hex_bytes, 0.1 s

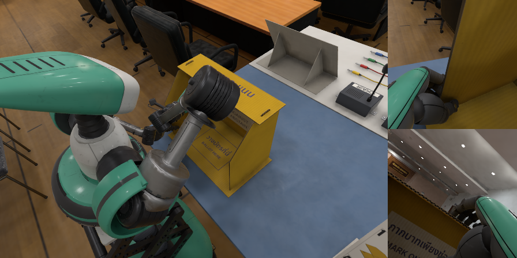R -21 594 669, 66 55 50, 44 -83 33, 71, tips 15 6 124, 21 92 125, 4 92 125, -13 90 121, -27 87 110. L -185 863 737, 66 70 26, 48 -13 -87, 1, tips 16 -52 121, 21 -68 124, 4 -68 125, -12 -67 121, -27 -87 110. Base. Camera 909, -9 76 64, 99 12 0

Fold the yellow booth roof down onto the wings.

8008008008008008006AC8008008007FF7EC8018007EB7FF800800800800800800800800800800800800FA17FE80E8048017F48038007F3803800800800800800800800800800
